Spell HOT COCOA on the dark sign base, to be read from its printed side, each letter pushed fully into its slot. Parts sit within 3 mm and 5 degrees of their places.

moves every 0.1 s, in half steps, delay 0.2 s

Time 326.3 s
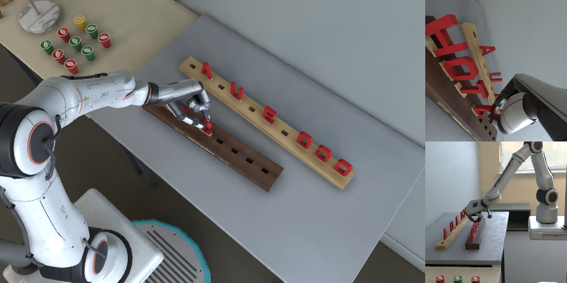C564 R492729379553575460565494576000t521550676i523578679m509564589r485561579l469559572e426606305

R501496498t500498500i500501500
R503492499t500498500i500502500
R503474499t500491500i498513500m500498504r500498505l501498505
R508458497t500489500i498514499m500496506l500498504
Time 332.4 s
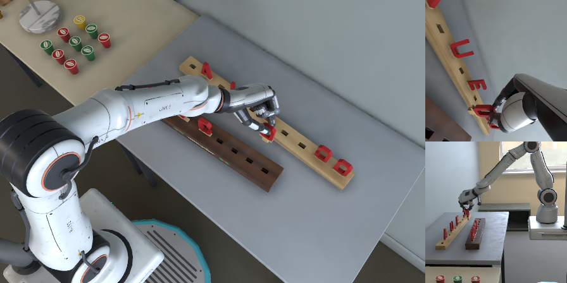C564 R536719368554576463565490576000t522553676i523580678m509564589r486560580l469559572e437606298

R397498505501498503500
R412502500499498502500
R434512494
R458516492
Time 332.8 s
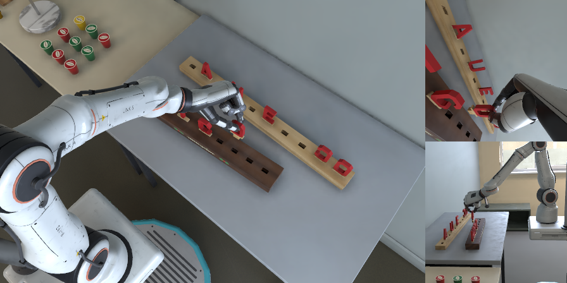C564 R514718370556576467562488578000t522553676i523580678m509564589r486560580l469559572e428603292

R479510494
R491504496
R497502497
hold
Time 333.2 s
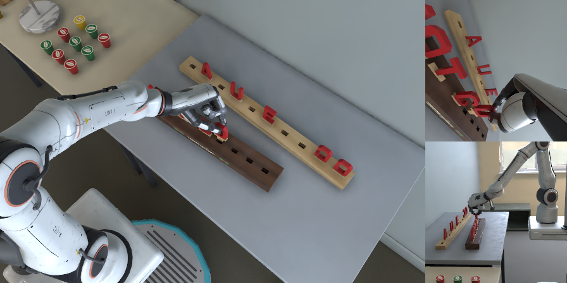C564 R503720370556575467562488578000t522553676i523580678m509564589r486560580l469559572e426603290

Rt503517494r500501499
hold
hold
R501502498
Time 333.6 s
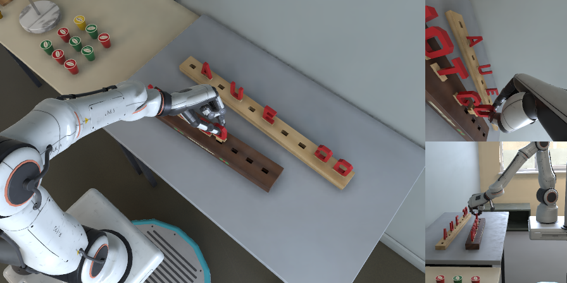C564 R503721370556576466562489578000t522553676i523580678m509564589r486560579l469559572e426603290

R503506499499502502500
R503508499
R501508498
R501510498
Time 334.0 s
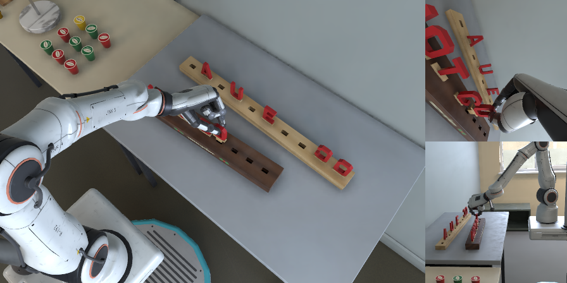C564 R503722370555576465563490577000t522553676i523580678m509564589r486561579l469559572e426603291

R501512498
R501510498
R499506497
hold
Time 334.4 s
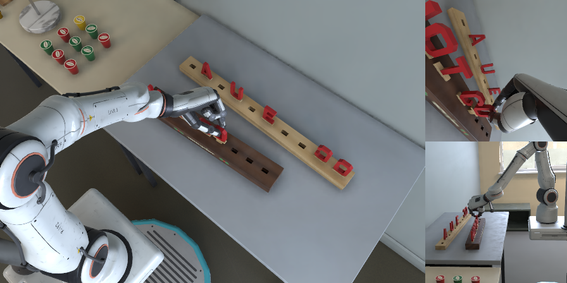C564 R503724370555576465563490577000t522553676i523580678m509564589r486561579l469559572e427603293

hold
hold
R501504498
R501510498
R501514498
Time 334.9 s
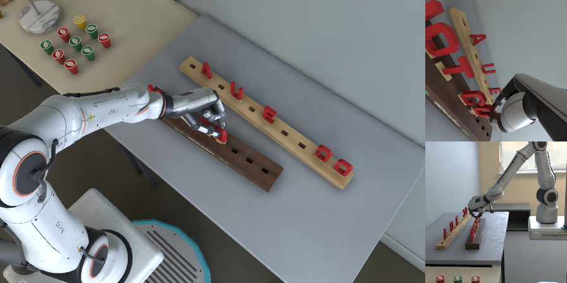C564 R503725370555576465563490577000t522553676i523580678m509564589r486561579l469559572e427604294

R500514500
R501512498
R501506498
hold
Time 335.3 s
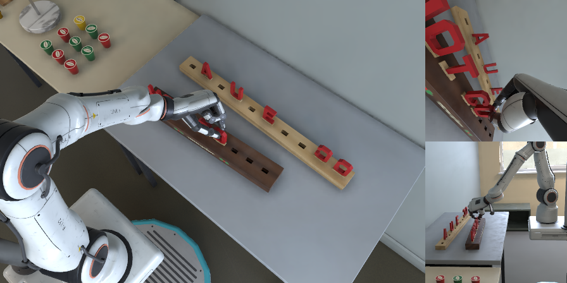C564 R503728370555576465563490577000t522553676i523580678m509564589r486561579l469559572e428604296

hold
Rt502508498i501492498
Rt501500500i500499500
R501500498t500499500i500501500
Rt500498500i500501500
R501496498t500498500i500502500
R499492497t500498500i500502500
R501474496t500492500i499508499m500498504r500500504l501498504
R508456495502500501500t500490500i498510500m500499505r500498505l500498504
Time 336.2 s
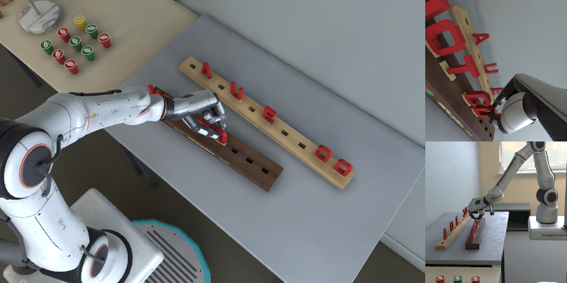C564 R503728370555576465563490577002t521550676i523583678m509564589r486561579l469559572e428604297

R536458490507504503500m500499510r500497510l501497508
R567472483515506506500t500496500i499504500m499500507l500499505
R583484480521506508500r500500505l500500504
R581490478522504509500m500500503r500500503l501500502
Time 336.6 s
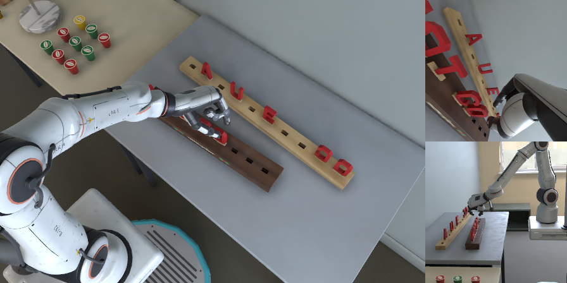C564 R508721368553578467564488576016t521540676i521593678m509562598r486558588l469556579e427603290

R579492479524502511500m500500503r500500503l501500502
R574494479525500514500m500500503l501500502
R575494478525500514500m500500503r500500502l500500502
R573494479522500515500m500500503l500499502
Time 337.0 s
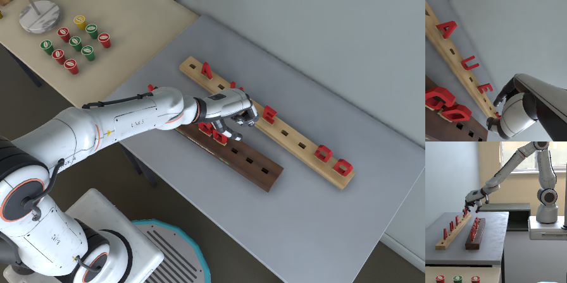C564 R523720365546586477567483572017t521540676i521594678m509562601r486558592l470556582e429603287

R563494481520500514500
R553496484517500513500
R546494486513498511500l501500500
R541494488511498511500
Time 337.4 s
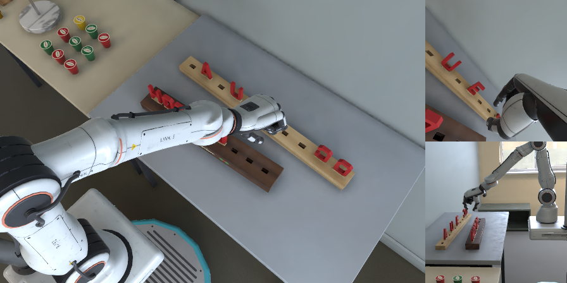C564 R538719362535593492570479569017t521540676i521594678m509562605r486558594l469555585e433603287

R538494489510500513500
R540494490508498512500
R547494490508498512500
R553494490509498514500
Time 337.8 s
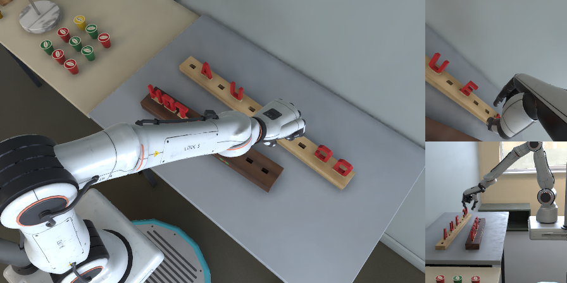C564 R547719360526597501571480568017t521540676i521594678m509562605r486558594l470555585e439604288

R565496487508496518500
R576498482507494520500
R577500483505494519500
R575498484505494515500
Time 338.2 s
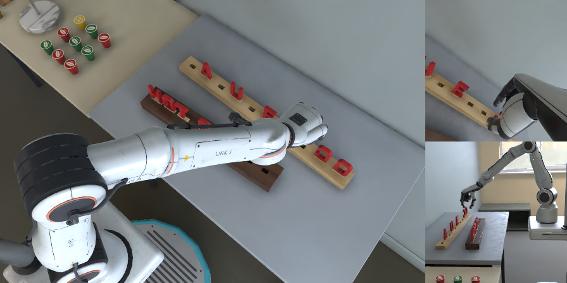C564 R559719358514599507571485569017t521540676i521594678m509562605r486558594l470555585e450607290

R570500484502496511500
R566504485501498509500
R551514490500498504500
R535520492
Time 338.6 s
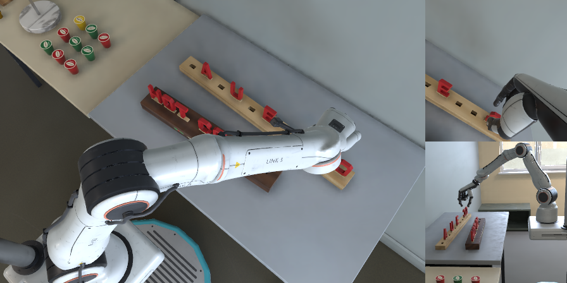C564 R575720354500600510569493572017t521540676i521594678m509562605r486558594l470555585e467615292

R516514498
hold
R498498499501500498500
hold
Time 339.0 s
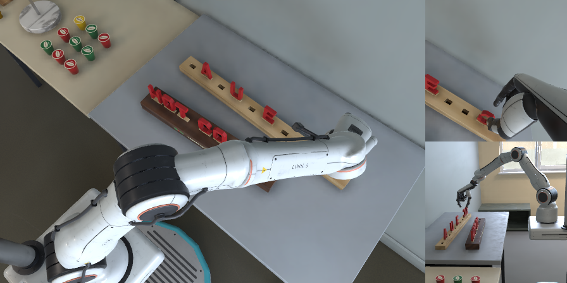C564 R584723352497599510569495573017t521540676i521594678m509562605r486558594l470555585e475621292

R498498499
hold
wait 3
R496498500
hold
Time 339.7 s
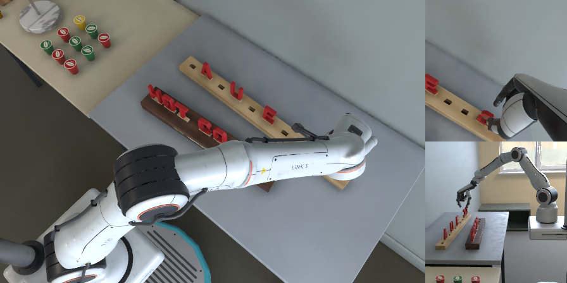C564 R584723352498599510569494573017t521540676i521594678m509562605r486558594l470555585e475621292

hold
hold
R498508499t500504500i500495500
R498518499
R496526499t500504500i500495500
